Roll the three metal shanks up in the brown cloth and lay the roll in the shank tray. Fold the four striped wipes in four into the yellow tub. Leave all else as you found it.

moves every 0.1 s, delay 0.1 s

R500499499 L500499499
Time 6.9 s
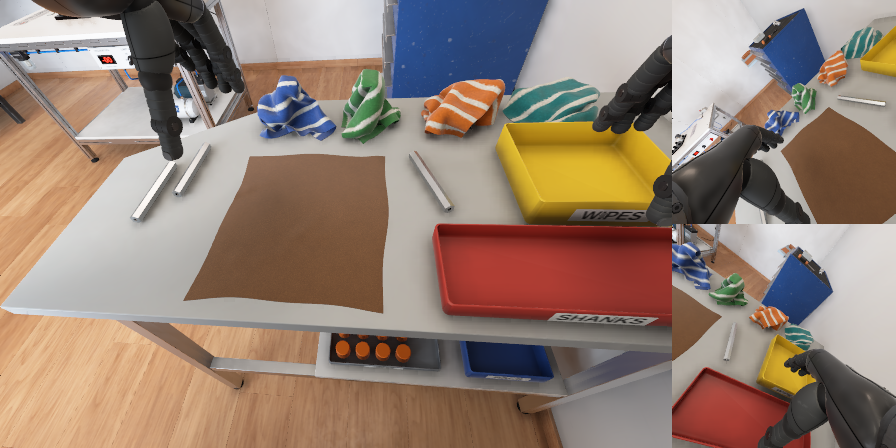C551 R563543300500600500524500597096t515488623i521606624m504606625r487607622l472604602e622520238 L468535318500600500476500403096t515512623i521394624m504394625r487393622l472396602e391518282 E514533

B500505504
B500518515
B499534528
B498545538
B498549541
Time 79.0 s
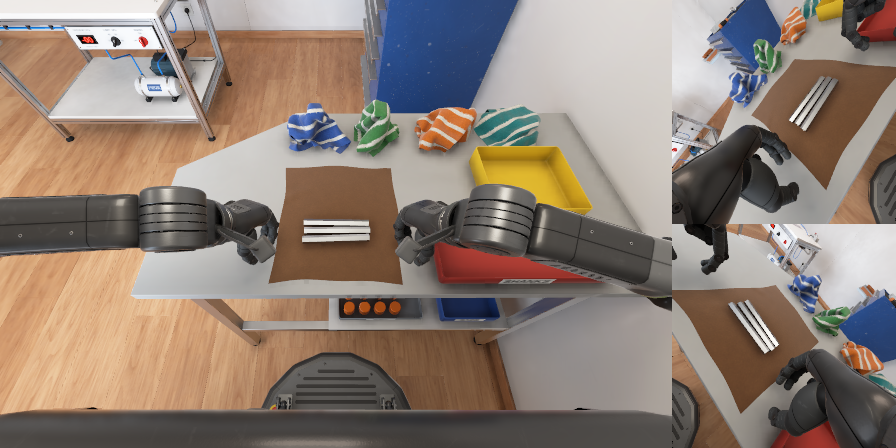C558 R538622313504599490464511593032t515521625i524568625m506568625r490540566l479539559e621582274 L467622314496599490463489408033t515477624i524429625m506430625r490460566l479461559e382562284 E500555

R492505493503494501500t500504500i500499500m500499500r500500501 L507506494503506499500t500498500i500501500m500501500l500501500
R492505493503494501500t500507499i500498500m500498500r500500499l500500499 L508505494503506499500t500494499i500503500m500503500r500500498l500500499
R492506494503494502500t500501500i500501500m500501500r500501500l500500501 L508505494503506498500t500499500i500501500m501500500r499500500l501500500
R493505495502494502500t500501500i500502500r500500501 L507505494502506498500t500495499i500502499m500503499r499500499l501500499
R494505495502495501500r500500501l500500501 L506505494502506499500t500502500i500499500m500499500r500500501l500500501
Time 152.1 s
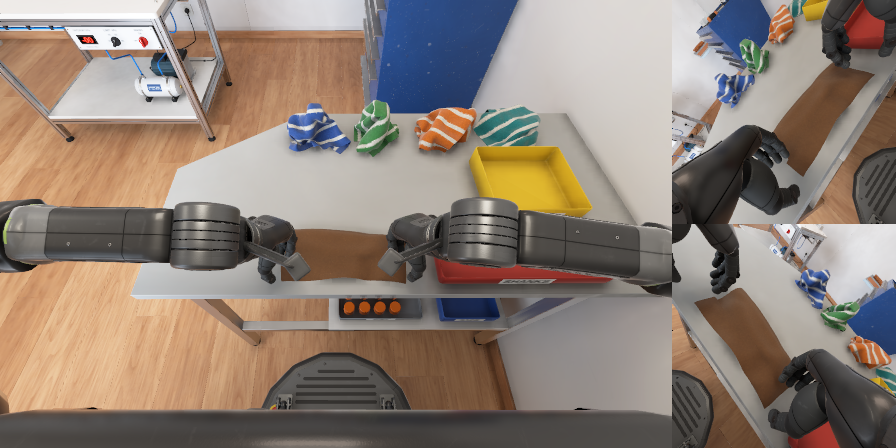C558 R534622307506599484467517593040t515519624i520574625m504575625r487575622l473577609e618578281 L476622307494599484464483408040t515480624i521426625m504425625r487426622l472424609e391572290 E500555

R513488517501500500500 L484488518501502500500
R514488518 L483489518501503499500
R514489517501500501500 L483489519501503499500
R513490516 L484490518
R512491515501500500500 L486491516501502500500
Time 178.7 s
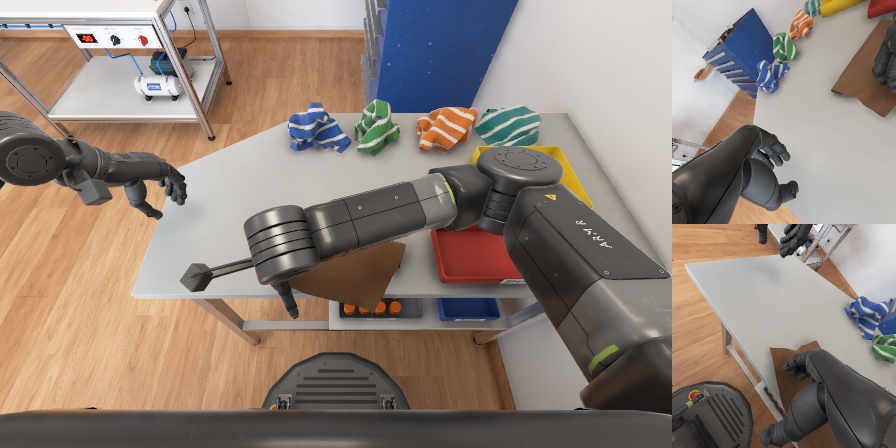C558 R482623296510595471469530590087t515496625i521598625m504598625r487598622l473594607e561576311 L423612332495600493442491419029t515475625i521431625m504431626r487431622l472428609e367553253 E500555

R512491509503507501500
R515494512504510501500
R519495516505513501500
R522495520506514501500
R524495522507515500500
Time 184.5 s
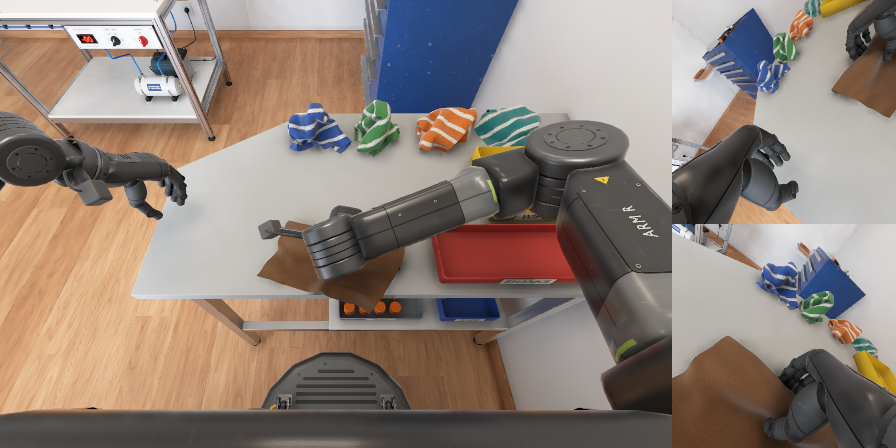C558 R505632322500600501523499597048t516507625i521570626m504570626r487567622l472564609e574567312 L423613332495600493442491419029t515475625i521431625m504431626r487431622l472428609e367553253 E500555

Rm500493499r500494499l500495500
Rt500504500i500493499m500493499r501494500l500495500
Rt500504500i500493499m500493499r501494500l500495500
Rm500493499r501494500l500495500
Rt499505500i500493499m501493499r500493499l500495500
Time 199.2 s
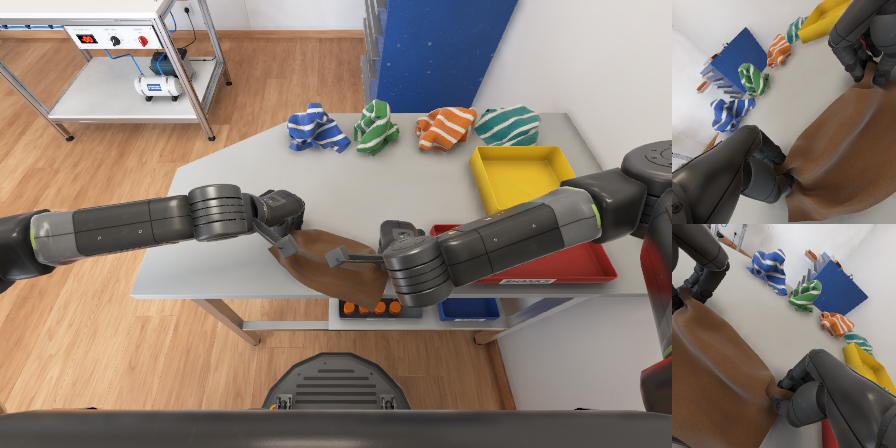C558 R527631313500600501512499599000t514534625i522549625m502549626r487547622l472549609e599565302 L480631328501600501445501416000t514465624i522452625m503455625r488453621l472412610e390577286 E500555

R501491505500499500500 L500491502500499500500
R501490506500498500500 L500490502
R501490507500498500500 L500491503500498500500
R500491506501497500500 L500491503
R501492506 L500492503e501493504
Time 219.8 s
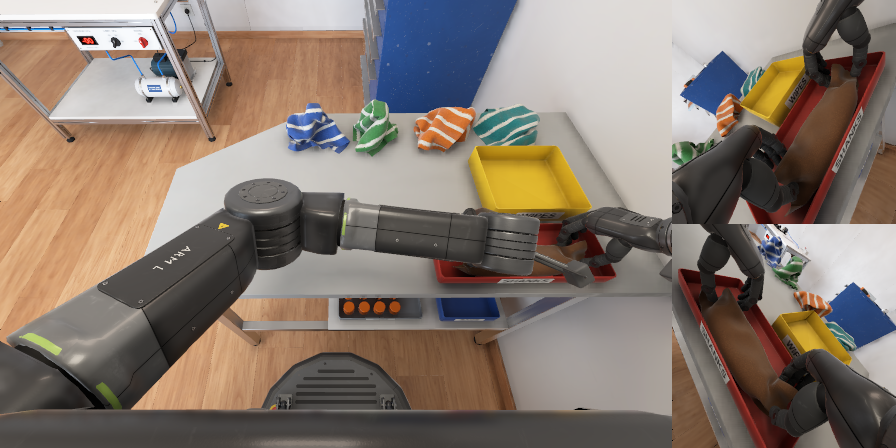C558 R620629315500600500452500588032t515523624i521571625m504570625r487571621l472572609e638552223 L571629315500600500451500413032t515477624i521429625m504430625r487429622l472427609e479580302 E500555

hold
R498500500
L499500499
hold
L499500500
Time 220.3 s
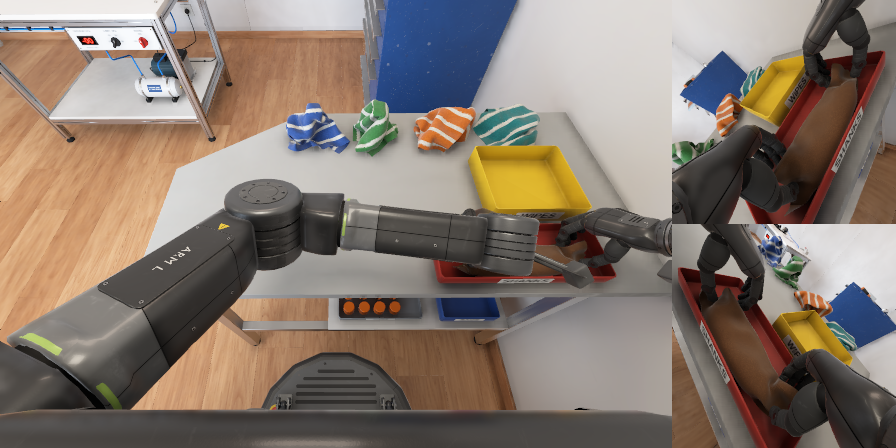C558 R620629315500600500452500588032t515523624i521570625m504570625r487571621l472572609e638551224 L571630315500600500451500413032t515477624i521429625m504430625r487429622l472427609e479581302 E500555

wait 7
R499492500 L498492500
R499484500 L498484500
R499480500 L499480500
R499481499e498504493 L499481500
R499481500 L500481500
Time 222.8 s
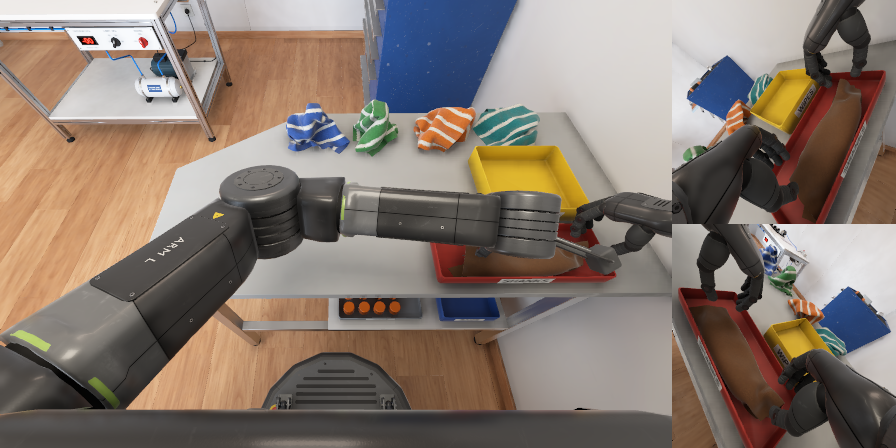C558 R620618315500600500452500588032t515523624i521570625m504570625r487571621l472572609e637553220 L571618315500600500451500413032t515477624i521429625m504430625r487429622l472427609e479576304 E500555

R492484503501500500500 L490485504500499500500
R489479506501501500500 L483479507501498500500e490486510
R487478507501502501500 L479478508501497500500e485478514
R484480508 L475480510501497499500e481479514
R483482509502501501500 L472483511501497499500e477486512
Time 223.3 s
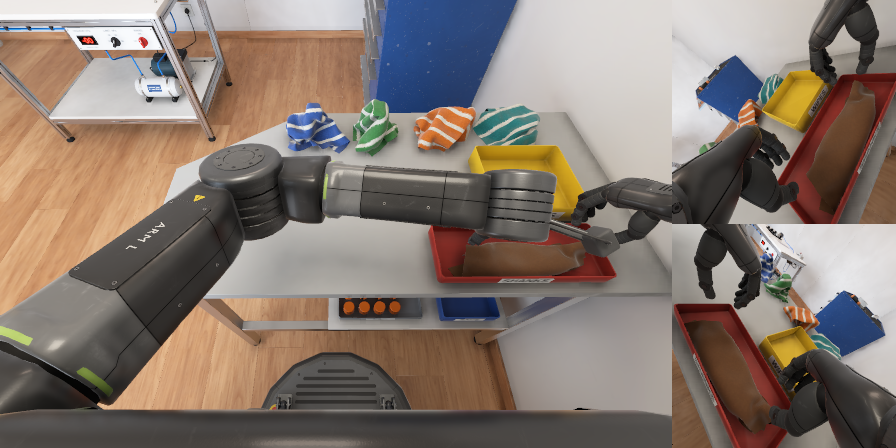C558 R615610317499600501454498589032t515523624i521570625m504570625r487571621l472572609e638552220 L564610318500600502454502411032t515477624i521429625m504430625r487429622l472427609e474571308 E500555

R480485510502501501500 L467486513502497499500e472483512
R479486511502501501500 L463486514e467481513
R476486511502501501500 L459486515502498499500e463485511
R475488511502501501500 L457488516501497499500e461493507
R474489513502501501500 L456489517502497500500
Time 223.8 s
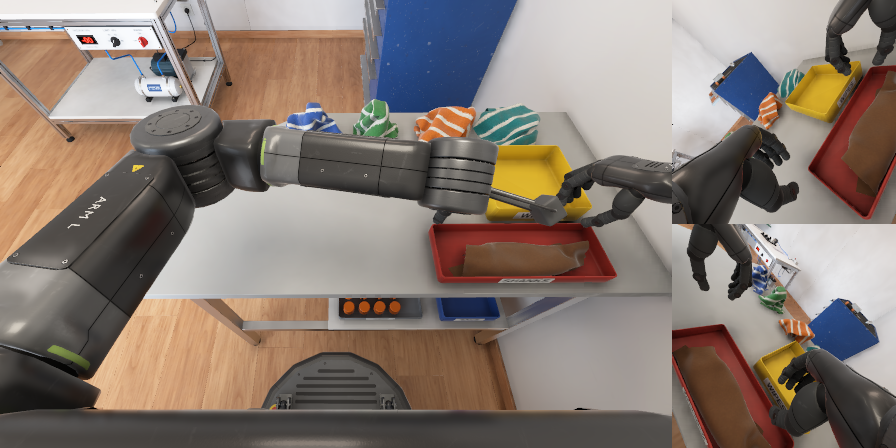C558 R605603323497600505455495589032t515523624i521570625m504570625r487571621l472572609e638551225 L546603325502600505458505409032t515477624i521429625m504430625r487429622l472427609e458563314 E500555

R473491514502501501500 L455491517502497500500
R472494513502501501500 L457494517502498499500
R471494513502501501500 L458495518502497499500
R469495514502501501500 L458496517502497500500
R467496516502501501500 L458497517502497500500
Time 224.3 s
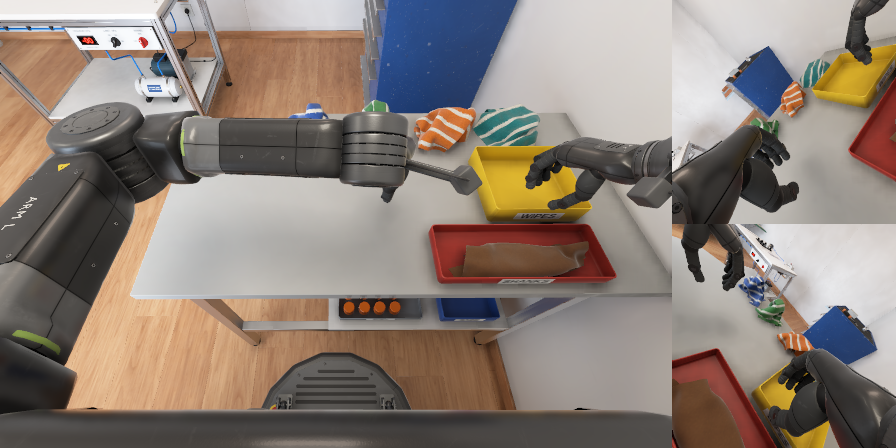C558 R592600330496600508457491590032t515523624i521570625m504570625r487571621l472572609e639549234 L525600335503600509463509408032t515477624i521429625m504430625r487429622l472427609e437562315 E500555

R465498516502502501500 L457498518501497499500
R463498517503502501500 L457498519501496499500
R462498517 L457498519502496499500
R461497518502501501500e491492539 L457498519503496500500
R461498518502502501500e488491540 L459498518502497500500
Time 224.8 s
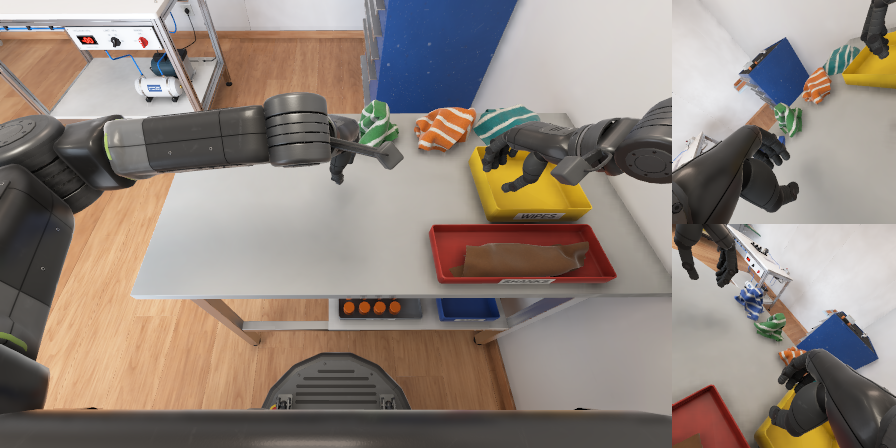C558 R574599339495599511459488591032t515523624i521570625m504570625r487571621l472572609e638546251 L504599344504599512469513406032t515477624i521429625m504430625r487429622l472427609e417563310 E500555

R461498518503502501500e486493539 L460498519502497499500
R463499517503502501500e484495538 L462499519502496499500
R465498517502502501500 L465499518502496500500
R467498518502502500500 L469499517502497500500
R469498518503502500500 L473498518503497499500
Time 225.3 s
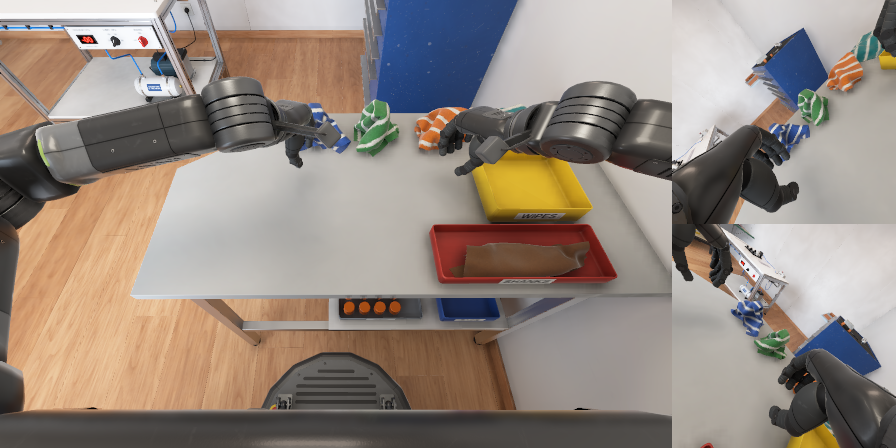C558 R556599349493599515463484591032t515523624i521570625m504570625r487571621l472572609e631542270 L485599354504599515474516405032t515477624i521429625m504430625r487429622l472427609e402562302 E500555

R470501518503502501500 L474501518503496499500
R472501517502503501500 L476502518502496499500
R475502516502502501500 L480502516502497500500
R481501512502502501500 L486501513502498500500
R490501506 L492500506
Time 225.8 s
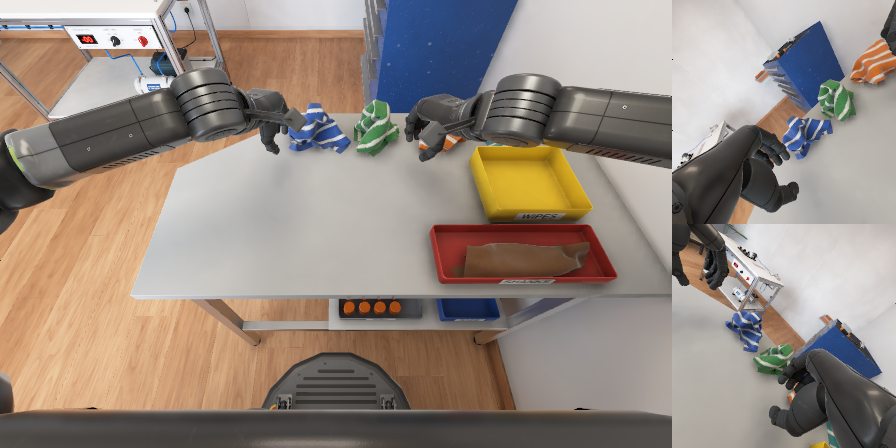C558 R542600358493598519467480592032t515523624i521570625m504570625r487571621l472573609e621543285 L474600364504598519480520404032t515477624i521429625m504430625r487429622l472427609e395563297 E500555

L497499501
R500498499
R500499499 L501499499
hold
hold
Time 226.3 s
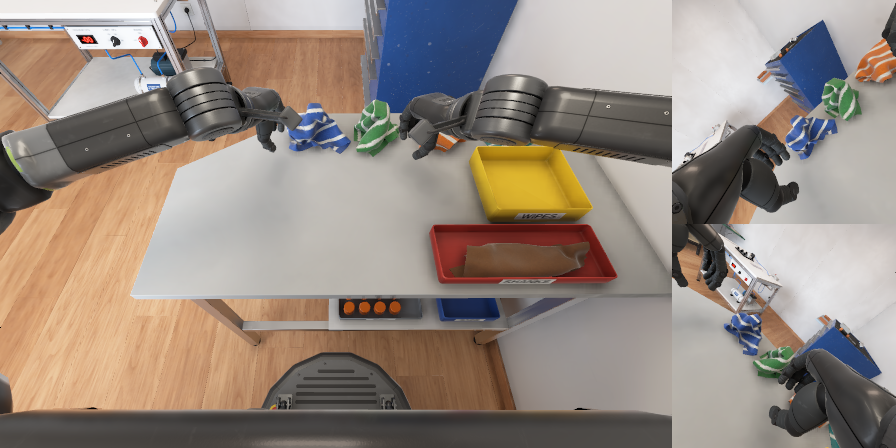C558 R540600359493598519468479592032t515523624i521570625m504570625r487571621l472572609e619544288 L473600365504598520481521404032t515477624i521429625m504430625r487429622l472427609e395563296 E500555

hold
R501499499 L501499498
hold
hold
hold
L500500506501499500500t500503500i500497500m500497500r500497500l501497500
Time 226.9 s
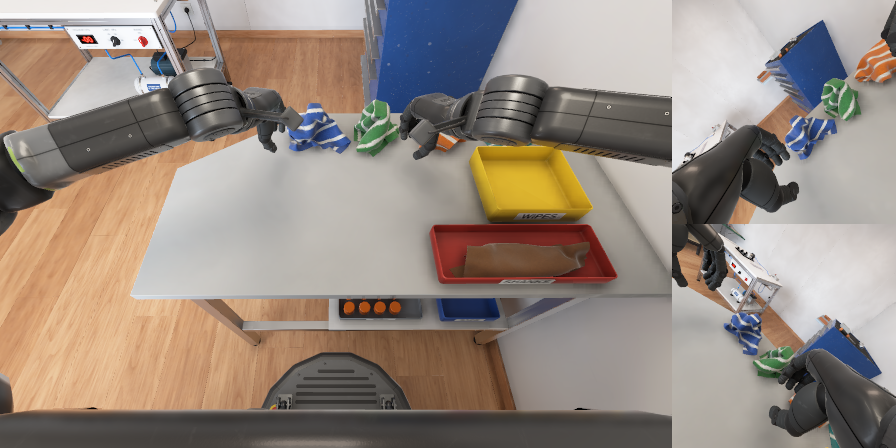C558 R540600359493598519467479592032t515523624i521570625m504570625r487571621l472573609e619544288 L473600365504598520480521404032t515477624i521429625m504430625r487429622l472427609e395563296 E500555

L501500514t500509500i500491500m500491500r500491500l501491500e505498505
L502501522502499499500t500514500i500486500m500486500r500487500l500486500e510499508
L503502528503499499500t500514500i500487500m500487500r500486500l500487499e512501509
L503504531503499500500l500493499
L503504533503498500500l500497500
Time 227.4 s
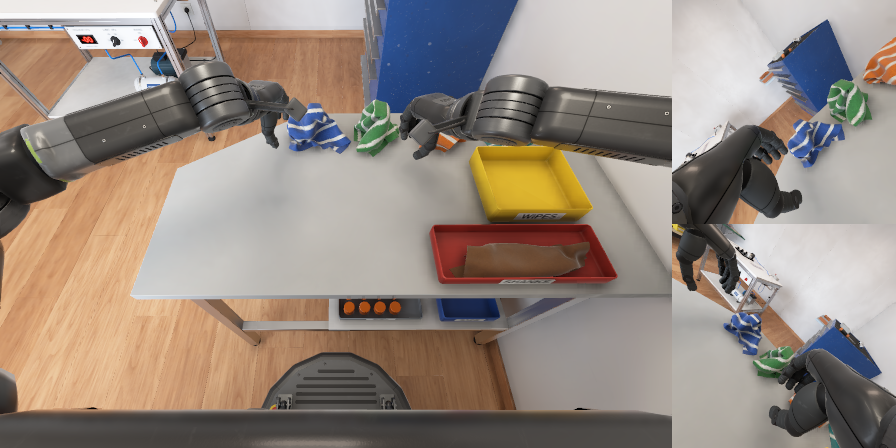C558 R540600360493598519468479592032t515523624i521570625m504570625r487571621l472572609e619544288 L474601373504597522482523404058t515489624i521416625m504416625r487416622l472413609e398563299 E500555

L503505532503498499500
L504506531503499499500
L504509530504499499500
L504513529
L503518527503498500500e521507509
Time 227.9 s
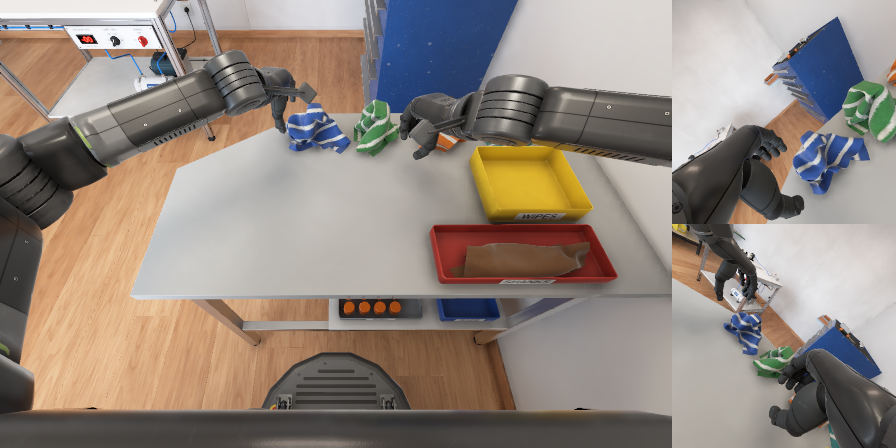C558 R540600359493598519468479592032t515523624i521570625m504570625r487571621l472573609e619544288 L476605390504596527484527405066t515494624i521413625m504413625r487412622l472410609e407566304 E500555

L503520525503498500500
L502520519
L501519511
L500517506
L500517504
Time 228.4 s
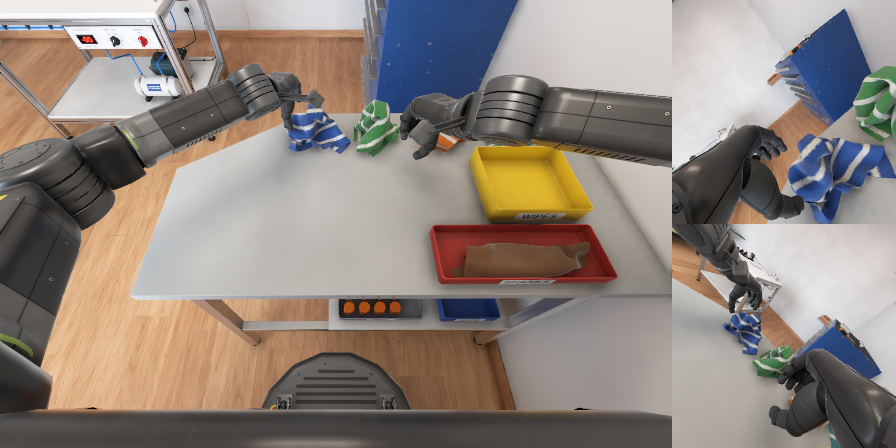C558 R540600359493598519468479592032t515523624i521570625m504570625r487571621l472572609e619544287 L477615402504595530486530406066t515494624i521413625m504413625r487412622l472410609e416570307 E500555

L500515503
L500514502
L500511501
L499508500
hold
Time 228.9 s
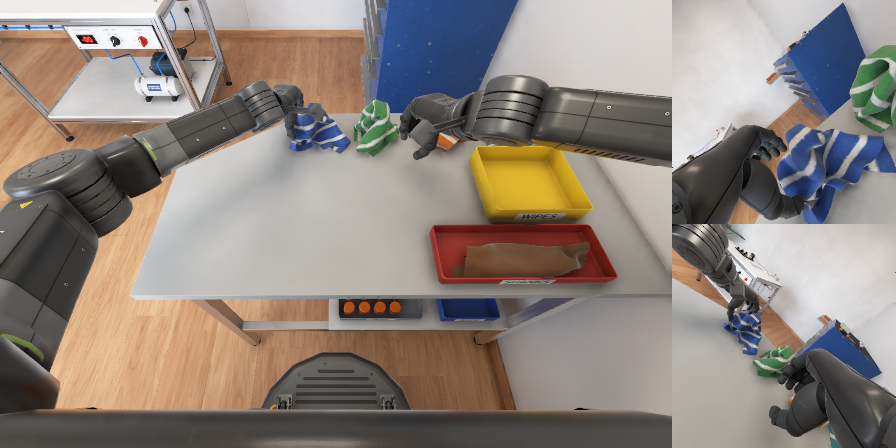C558 R540600359493598519468479592032t515523624i521570625m504570625r487571621l472572609e619544287 L478622404504595530486530406066t515494624i521413625m504413625r487412622l472410609e420574307 E500555

hold
L499499499
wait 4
L499498499
hold
hold
hold
Lt500496500i500503500m500503500r500502500l500503500
Lt500494500i500505500m500505500r500505500l500505500
Li500505500m500505500l500505500
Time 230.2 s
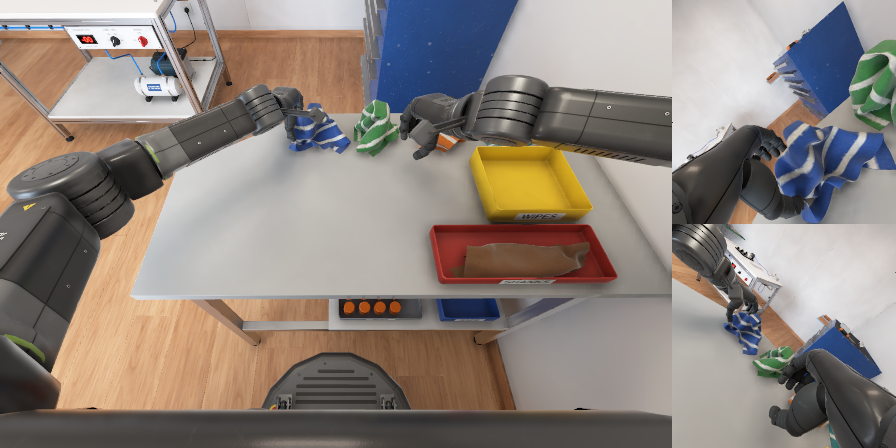C558 R540600359493598519468479592032t515523624i521570625m504570625r487571621l472572609e619544287 L477624404504595530486530406065t515493624i521414625m504414625r487412622l472411609e420574307 E500555

Lt500495500i500505500m500505500r500505500l500505500
Lt500496500i500505500m500505500r500505500l500505500
Lt500496500i500505500m500505500r500505500l500505500
Lt500496500i500505500m500505500r500505500l500505500
Lt500496500i500505500m500505500r500505500l500505500
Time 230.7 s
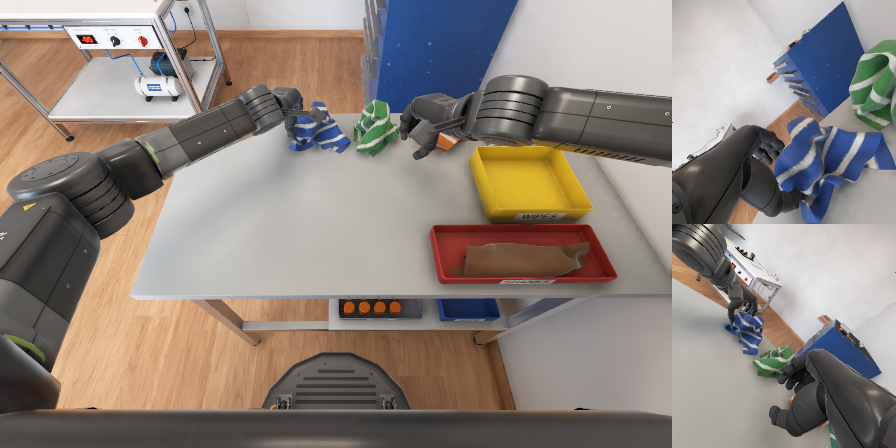C558 R540600359493598519468479592032t515523624i521570625m504570625r487571621l472572609e619544287 L477624404504595530486530406049t515485624i521422625m504422625r487420622l472420609e420574307 E500555

Lt500496500i500505500m500505500r500506500l500505500
Lt500496500i500505500m500505500r500506500l500505500
Lt500496500i500505500m500505500r500506500l500505500
Lt500496500i500505500m500505500r500506500l500505500
Lt500496500i500505500m500505500r500506500l500505500
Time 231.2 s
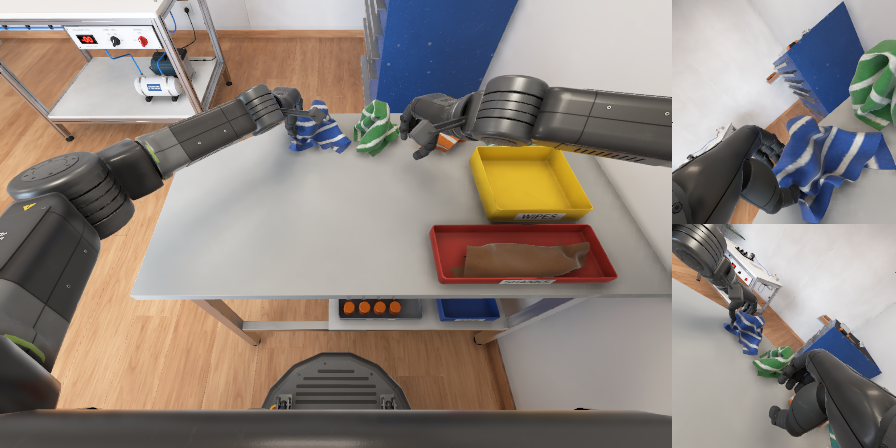C558 R540600359493598519468479592032t515523624i521570625m504570625r487571621l472573609e619544287 L477624404504595530486530406035t515480624i521430625m504430625r487429622l472428609e420574307 E500555

Lt500496500i500505500m500505500r500506500l500505500
Lt500495500i500505500m500505500r500506500l501505500
Lt499495500i500505500m500505500r500506500l501506500
Lt499495500i500505500m500505500r500506499l500505500
Lt500495500i500505500m500505500r500506499l500505500
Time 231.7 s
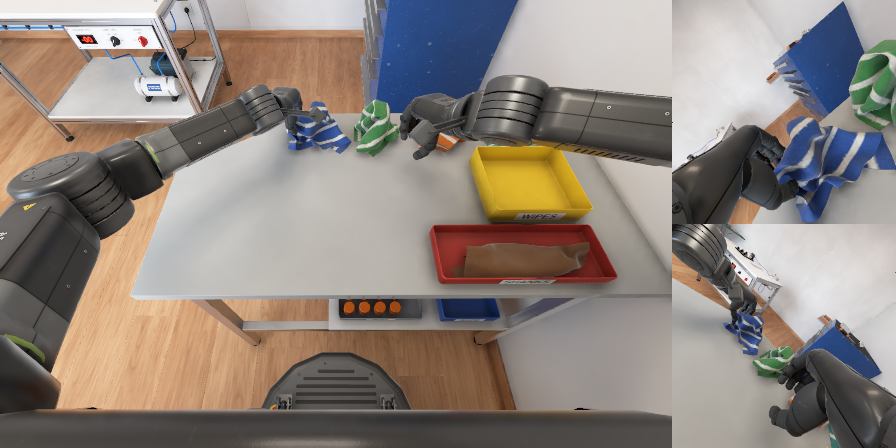C558 R540600359493598519468479592032t515523624i521570625m504570625r487571621l472572609e619544287 L477624404504595530486530406022t516474624i521437625m504437625r487438622l472435609e420574307 E500555

Lt500495500i500505500m500505500r500506500l500505500
Lt500495500i500505500m500505500r500505500l500505500
Lt500495500i500506500m500505500r500505500l500505500
Lt500494500i500506500m500505500r500506500l500505500
Lt500494500i500506500m500506500r500505500l500506500
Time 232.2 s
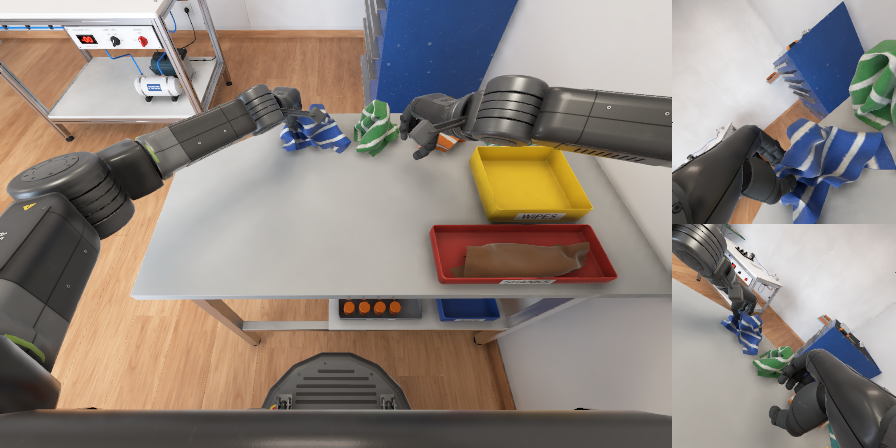C558 R540600359493598519468479592032t515523624i521570625m504570625r487571621l472572609e619544287 L477624404504595530486530406006t515466625i521445626m504445626r487447622l472444609e420574307 E500555

Lt500494500i500507499m500506500r500504500l500505500
Lt500493499m500506499
Li500503499m500502499
Lt501487496i499506498m500504498
Lt502479493i499511496m501506497
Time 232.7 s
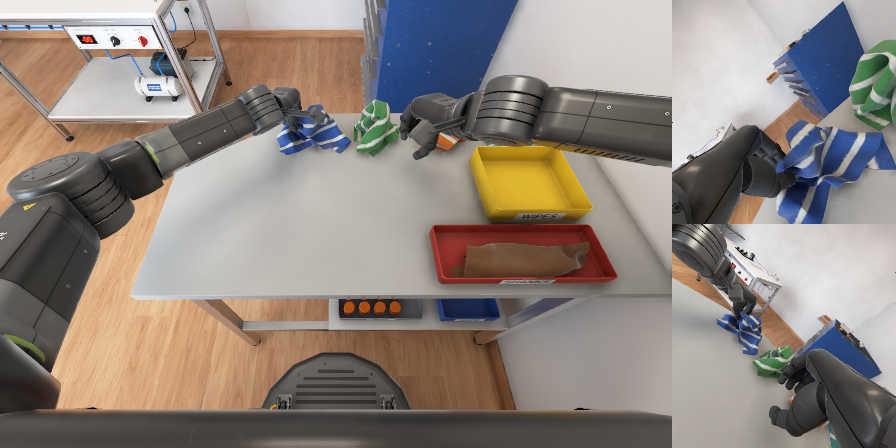C558 R540600359493598519468479592032t515523624i521570625m504570625r487571621l472572609e619544287 L477624404504595530486530406000t515464626i521449626m504450627r487453622l472451609e420574307 E500555

Lt502474489i498514494m501508495
Li498514494
Lt503474489m500509495
Li500515494
hold
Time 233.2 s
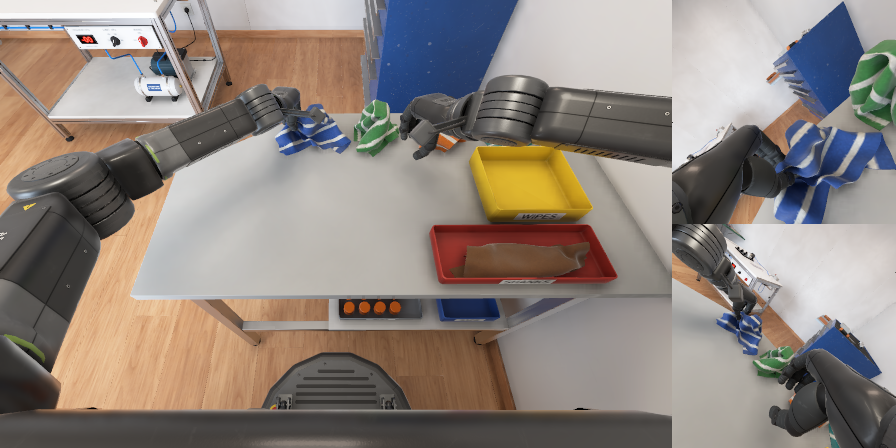C558 R540600359493598519468479592032t515523624i521570625m504570625r487571621l472572609e619544287 L477624404504595530486530406000t514462625i520449626m503450626r487453622l472451609e420574307 E500555

hold
Lt502474490i494512495
Lm503508497
hold
Li498514494
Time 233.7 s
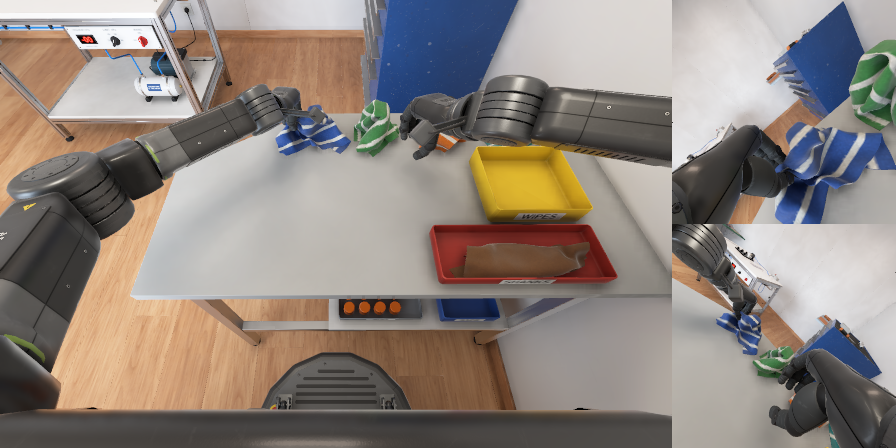C558 R540600359493598519468479592032t515523624i521570625m504570625r487571621l472573609e619544287 L477624404504595530486530406000t513461625i521450625m502450626r487453622l472451609e420574307 E500555

Lm501510495
hold
R500499498 L498494499
R501499498500500501500 L497488498
R502499499500500502500 L495481497500500499500e491489500
R503499499499499503500 L495477495500501498500e488487500
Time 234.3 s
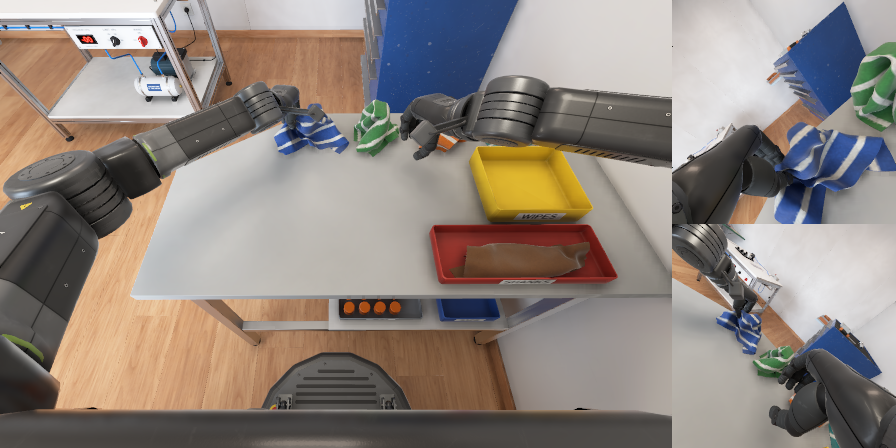C558 R541600359493598519468479592032t515523624i521570625m504570625r487571621l472572609e620544287 L477623404504595530486530406000t512461625i520450625m503449627r487453622l472451609e419573307 E500555

R503499498498499504500 L494471494
R504500498498500505500 L494469493500501498500
R504500498499500506500e504499494 L496466493500501498500
R504500498498499506500e506499493 L496467492499501497500
R504500498498499507500e504500494 L498464491499501497500
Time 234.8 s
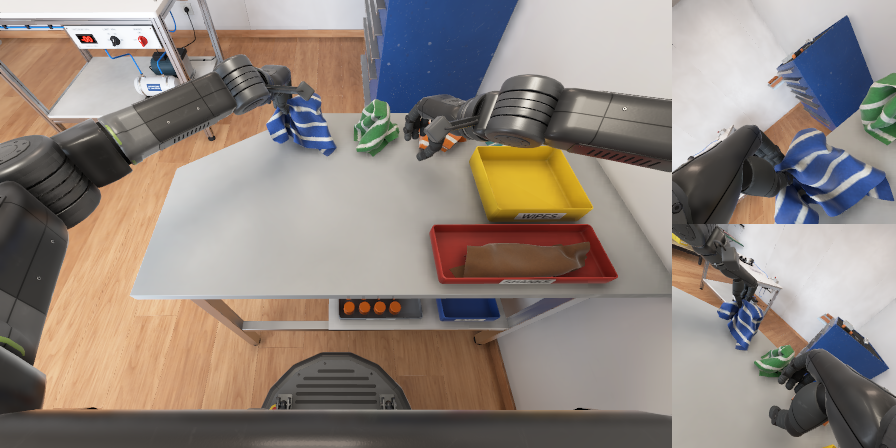C558 R542601359485597517469479593032t515523624i521570625m504570625r487571621l472572609e622545284 L475609401507595530486531406000t512461625i520450625m503449627r487453622l472451609e412567306 E500555

R505502497497500507500e505503493 L499466488498501496500
R505499498497500509500 L501460485498502495500
R507501497496500510500 L501461479497503494500
R507502496496500511500 L501458476496503492500
R507502495496501512500 L502457473495503491500
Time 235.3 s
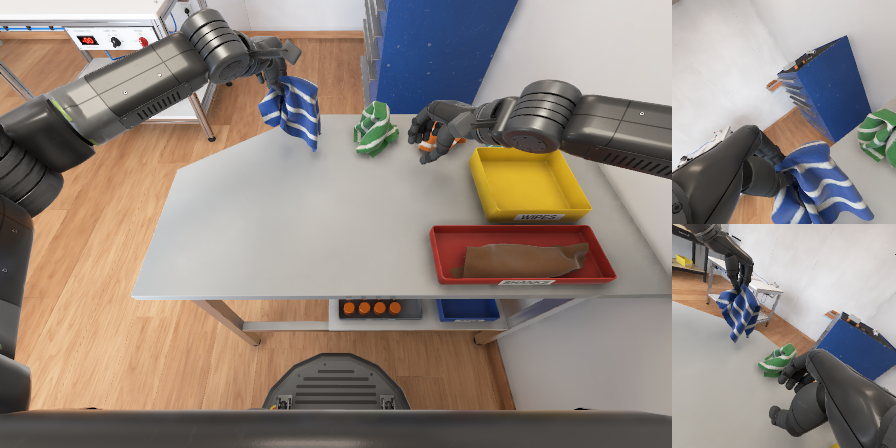C558 R545602358471595512471480593032t515523624i521570625m504570625r487571621l472573609e625546280 L475591395515595527486529405000t512461625i520450625m503449627r487453622l472451609e406560305 E500555

R506502495496501513500 L503457472495503491500
R505502496495501514500 L504457471495504491500e486482493
R504502496495500514500 L505459471494504491500
R503503496496500513500 L505461471494503491500
R502504496496501514500 L507461469494503490500
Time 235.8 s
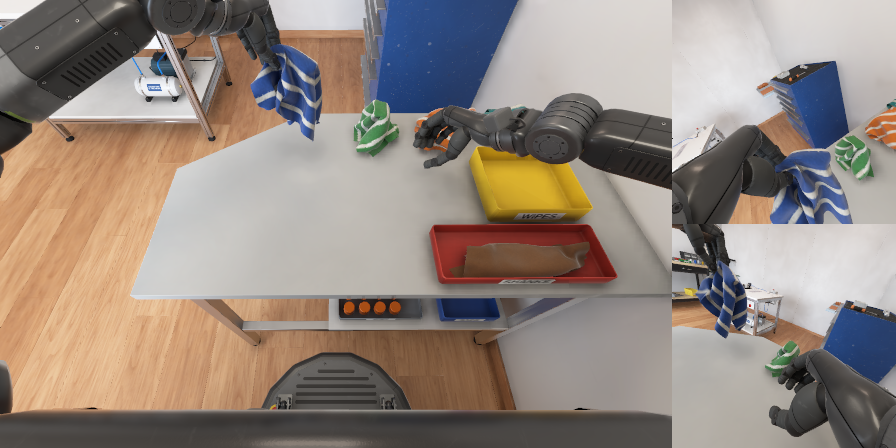C558 R547603356450586505476481595032t515523624i521570625m504570625r487571621l472573609e629548274 L477569380531593517484523404000t512461625i520450625m503449627r487453622l472451609e398551301 E500555

R501505496496501515500 L508462467493503490500
R501505496496501516500 L509464466493503490500
R501505496496501515500 L509467468494503491500
R501504497497500512500 L507474475495503493500
R501501497498500508500 L505481482497502495500
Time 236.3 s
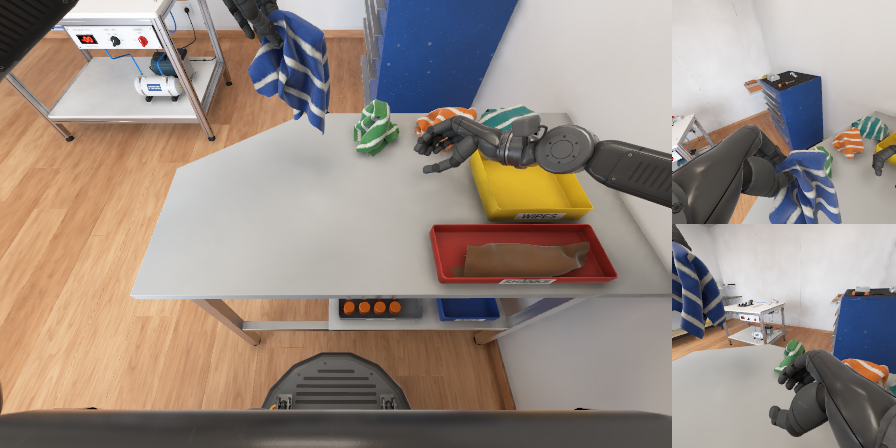C558 R547605354429571500482482597032t515523624i521570625m504570625r487571621l472573609e631556270 L482551364547588506483516403000t512461625i520450625m503449627r487453622l472451609e395546298 E500555

R500500498499500505500 L504488488498501496500
R499499498500500503500 L503491491499500497500
R499500498500499502500 L501494494499500497500e498496498
R499499498500499502500 L501495495
R500499498500500501500
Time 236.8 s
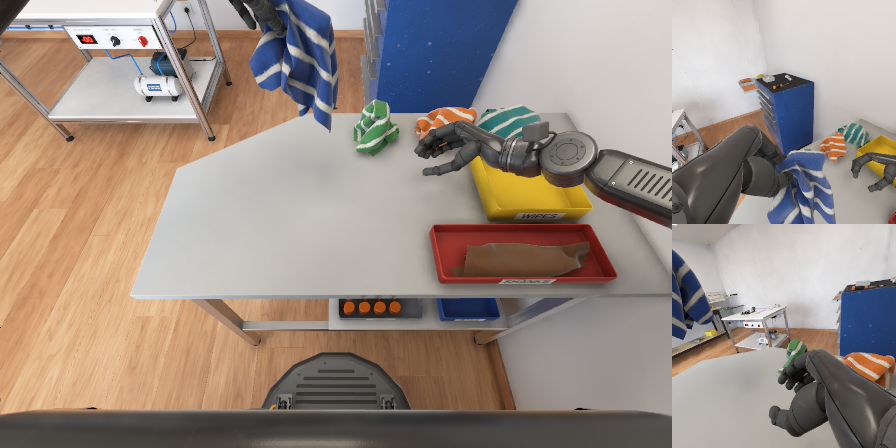C558 R547605353423564498484483597032t515523624i521570625m504570625r487571621l472573609e631562268 L485544358553585502482513402000t512461625i520450625m503449627r487453622l472451609e394544297 E500555

R499499499
hold
hold
hold
hold
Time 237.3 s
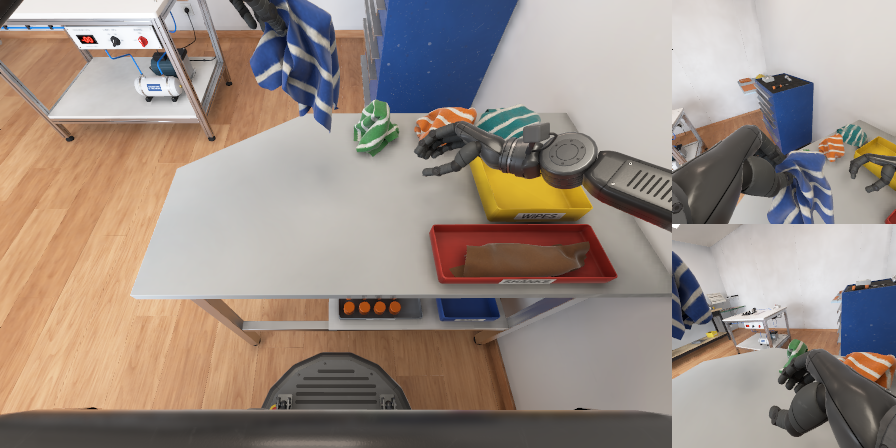C558 R547606353423563498484482597032t515523624i521570625m504570625r487571621l472573609e631563268 L485544357554584502482513402000t512461625i520450625m503449627r487453622l472451609e393544297 E500555

hold
hold
R499498498
hold
hold
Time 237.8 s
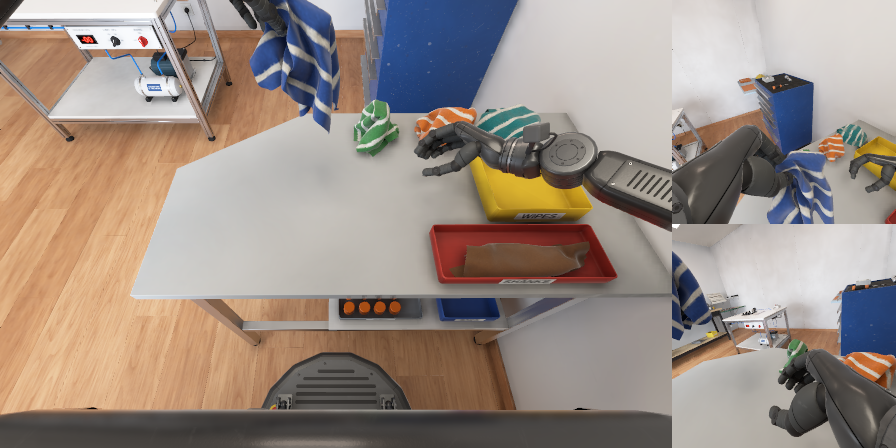C558 R547606353423563498484483597032t515523624i521570625m504570625r487571621l472573609e631563268 L485544357554584502482513402000t512461625i520450625m503449627r487453622l472451609e393544297 E500555

hold
hold
E500494
E500474
E500450
E500438
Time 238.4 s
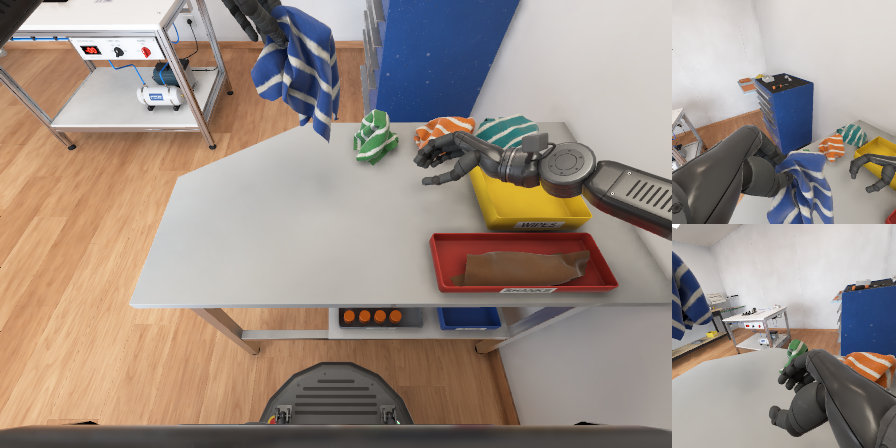C555 R547606352423563498484482597032t515523624i521570625m504570625r487571621l472573609e631563267 L485545357554584502482513402000t512461625i520450625m503449627r487453622l472451609e393545296 E500552

E500447
hold
hold
hold
hold
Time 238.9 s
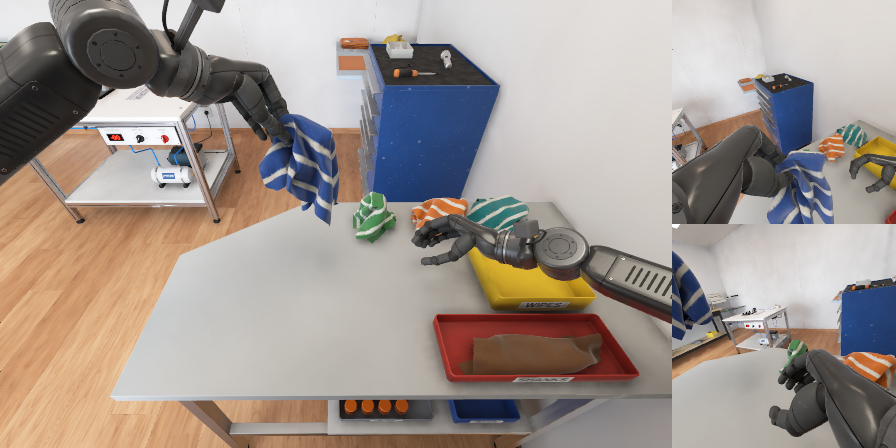C543 R547610349423563498484483597032t515523624i521570625m504570625r487571621l472573609e631568264 L485549354554584502482513402000t512461625i520450625m503449627r487453622l472451609e393549293 E500540

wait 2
R498496499499500503500t500498500i500502500m500502500r500502500l500502500 L499498500500503500500
R497493499498500506500 L500497501500505500500
R495491498497500509500 L501496502500507500500
R493488498497500511500 L502496502501509500500
R491486498496500513500 L501495502501510500500
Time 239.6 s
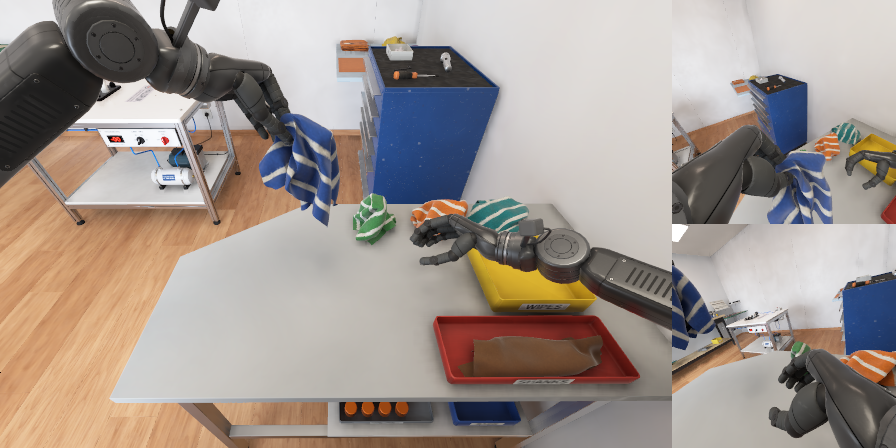C543 R545608349417556497485484598036t515522624i521572625m504572625r487573621l472574609e631570263 L485548354554584498475513404000t512461625i520450625m503449627r487453622l472451609e394549294 E500540

R490485497496500514500 L501494503500511499500
R488485497496500515500e495521497 L501493503500512499500
R486484497496500516500e493526496 L502493503500513500500
R486484497495500517500e491528496 L502493504500512500500
R486484496495500518500e490528496 L503493503500511500500
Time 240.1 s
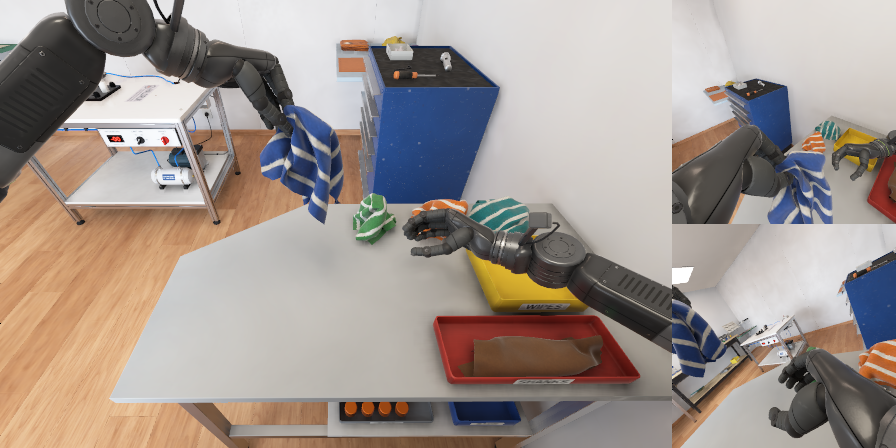C543 R539600348406533493489488599036t515521624i521572625m504572625r487573621l472574609e629579262 L486546356552584487456513411000t512462625i520450626m503449627r487453622l472451609e398550297 E500540

R485486496496500517500e488528496 L502494503500510500500
R484487496497501516500e487529496 L502494503500510500500
R483487496497501515500e485529496 L501493503500509500500
R482488496496501515500e482531496 L502494502500508500500
R480487496496501516500e478533496 L502493503501508500500
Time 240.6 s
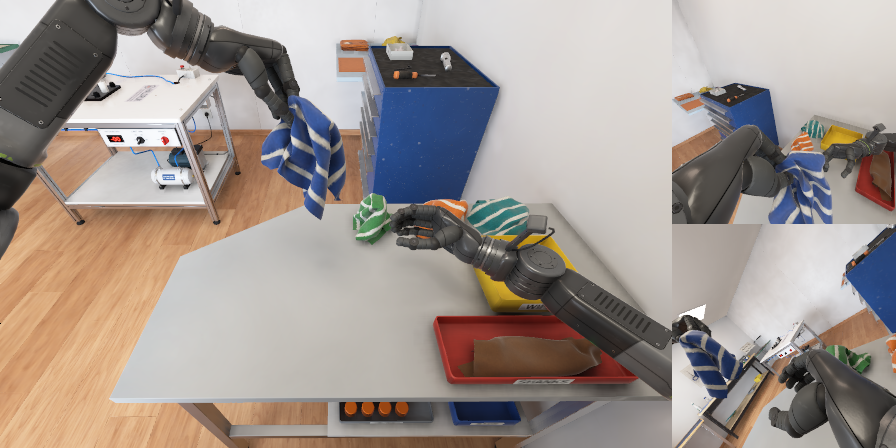C543 R532592346400504493493492599036t515521624i521572625m504572625r487573621l472574609e623593260 L487543358549584478441513420000t512462625i520450626m503449627r487453622l472451609e404549301 E500540

R477488495497501517500e474535496 L502494503500507500500
R475488495497502517500e470535496 L502494503500507500500
R473487495497502517500e466536495 L502493503500507500500
R473488495497502516500e463535495 L502493503500507500500
R474489495497502516500e460533494 L502493502500506500500
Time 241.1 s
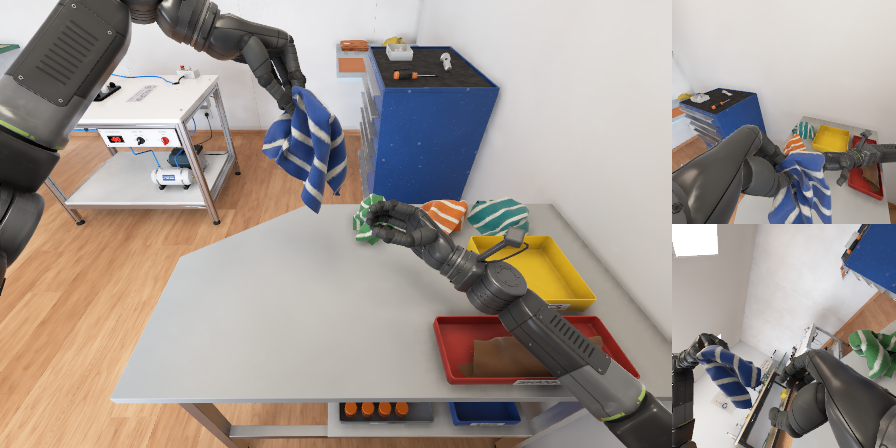C543 R520585345403475496497496600036t515521624i521572625m504572625r487573621l472574609e609610258 L489540360546584472431513429000t512462625i520450626m503449627r487453622l472451609e411547304 E500540

R476490495497502515500e460529493 L502494502501506500500
R479491495498502513500e461525493 L502495502501505500500
R482492496499501510500e467519494 L502496502500504500500
R486493497499501508500 L502496501
R492496498 L501497500500501500500
